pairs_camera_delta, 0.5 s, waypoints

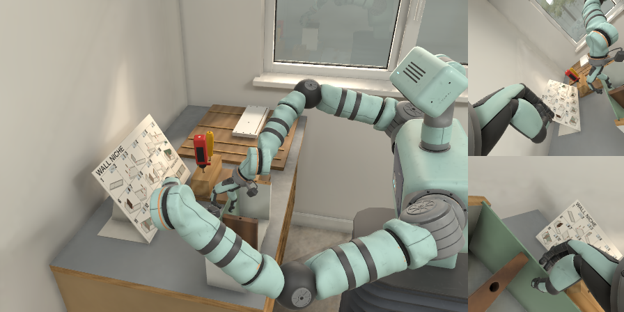R -31 158 1177, -1 85 53, -97 -12 18, 25, tips 13 19 105, 21 58 105, 5 55 105. L -136 110 887, -10 56 82, 24 81 -53, 0, tips 18 -37 67, 14 -40 105, 5 -37 63. Base. Camera 912, -2 -85 -52

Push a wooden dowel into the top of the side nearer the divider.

R: position x=-1 y=-12 z=-8 grip=-5 thumb thumb_x=+0 thumb_y=+4 thumb_z=+0 index index_x=+0 index_y=-2 index_z=+0 middle middle_x=+0 middle_y=+0 middle_z=+0 | L: position x=+0 y=+0 z=+0 rotation rx=-0.1 ry=+0.0 rz=+0.0 thumb thumb_x=+0 thumb_y=+0 thumb_z=+0 index index_x=+0 index_y=+0 index_z=+0 middle middle_x=+0 middle_y=+1 middle_z=+1 | base forward=+0 left=+0 turn_left=+0.0
